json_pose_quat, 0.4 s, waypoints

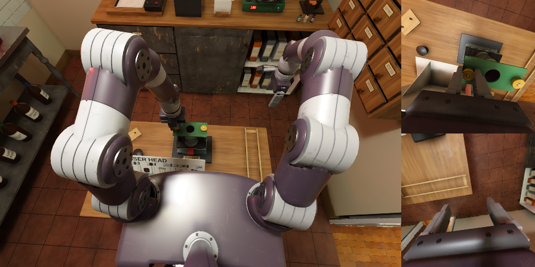R 523 -284 312, 0 0 -100, 100 0 0, 83. L 376 128 258, 0 0 -100, 4 -100 0, 27. Base. Head 3 63. Camera 6 2 932, 45 2 -89, 5 -100 0
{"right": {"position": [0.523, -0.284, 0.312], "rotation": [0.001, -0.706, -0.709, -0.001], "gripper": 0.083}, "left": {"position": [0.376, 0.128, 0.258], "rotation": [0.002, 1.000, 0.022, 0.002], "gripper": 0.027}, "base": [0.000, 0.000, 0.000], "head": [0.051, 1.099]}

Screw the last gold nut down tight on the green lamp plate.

{"right": {"rotation": [-0.001, -0.703, -0.711, 0.000]}, "left": {"position": [0.375, 0.128, 0.259], "rotation": [0.001, 0.985, 0.171, 0.002], "gripper": 0.037}, "head": [0.050, 1.097]}
